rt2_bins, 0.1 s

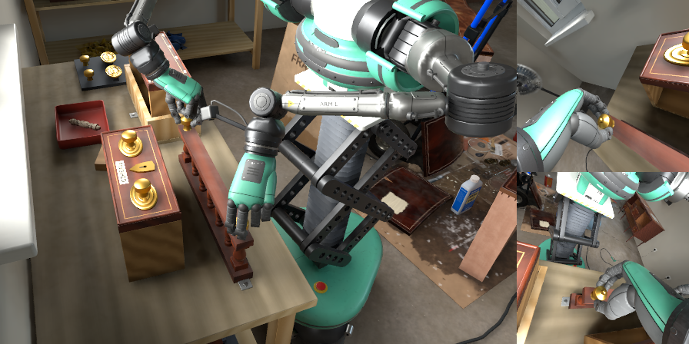R 444 -60 141, 2 -1 -100, -80 59 -2, 21, tips 14 28 124, 24 64 126, 6 64 125, -10 40 60, -21 40 54. L 509 284 139, 0 0 -100, -73 -69 0, 21, tips 16 -28 124, 24 -64 125, 5 -63 125, -10 -40 62, -21 -39 56. Camera 838 775 773, -45 -61 -65, -83 55 6

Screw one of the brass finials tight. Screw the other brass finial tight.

0 128 128 128 128 128 85 239 128 128 128 128 127 127 128 128 128 128 128 128 128 129 127 127 128 128 128 128 85 237 128 128 128 128 128 128 128 128 128 128 128 127 128 128 128
